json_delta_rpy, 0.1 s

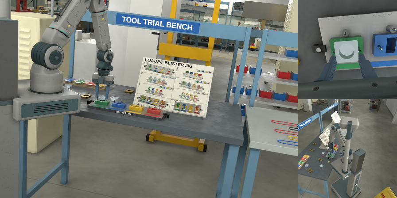R 411 50 903, 0 0 -100, 58 -81 -1, 45. Base. Camera -679 -1470 1423, 66 70 -26, 74 -66 11

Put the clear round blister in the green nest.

{"arm": {"position": {"x": -1.4, "y": -0.6, "z": -1.3}, "grip": 0.34}}
